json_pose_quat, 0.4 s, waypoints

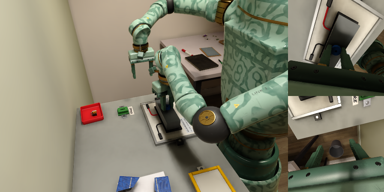R 453 -277 114, 0 1 -100, 100 6 0, 71. L 389 -62 72, 0 -1 -100, -96 -27 0, 25. Base. Camera 562 557 576, -11 -81 -57, -98 17 -6
{"right": {"position": [0.453, -0.277, 0.114], "rotation": [0.001, -0.686, -0.728, -0.003], "gripper": 0.071}, "left": {"position": [0.389, -0.062, 0.072], "rotation": [0.002, 0.798, -0.603, 0.002], "gripper": 0.025}, "base": [0.000, 0.000, 0.000]}

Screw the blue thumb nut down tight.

{"right": {"position": [0.453, -0.276, 0.114]}, "left": {"position": [0.390, -0.062, 0.074], "rotation": [0.004, 0.666, -0.746, 0.007], "gripper": 0.040}}
